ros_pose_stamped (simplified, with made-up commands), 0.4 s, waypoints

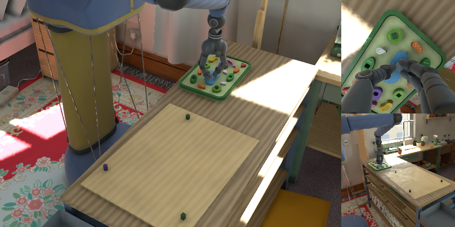R 577 128 56, -1 -1 -100, -75 -67 1, 6, tips 0 -16 177, 15 12 178, -15 14 178. Base. Camera 1455 -1329 1185, -47 62 -63, 79 61 1
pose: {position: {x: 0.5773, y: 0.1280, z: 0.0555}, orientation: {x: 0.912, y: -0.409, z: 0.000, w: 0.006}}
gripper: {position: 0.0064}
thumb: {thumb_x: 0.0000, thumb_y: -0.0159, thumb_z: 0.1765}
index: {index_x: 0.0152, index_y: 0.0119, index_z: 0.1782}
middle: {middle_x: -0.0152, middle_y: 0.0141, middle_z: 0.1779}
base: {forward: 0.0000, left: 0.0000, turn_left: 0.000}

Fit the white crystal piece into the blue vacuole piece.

pose: {position: {x: 0.5777, y: 0.1276, z: 0.0473}, orientation: {x: 0.910, y: -0.414, z: -0.002, w: 0.006}}
gripper: {position: 0.0000}
thumb: {thumb_x: 0.0000, thumb_y: -0.0092, thumb_z: 0.1738}
index: {index_x: 0.0152, index_y: 0.0066, index_z: 0.1760}
middle: {middle_x: -0.0152, middle_y: 0.0103, middle_z: 0.1764}
base: {forward: 0.0002, left: 0.0006, turn_left: 0.000}
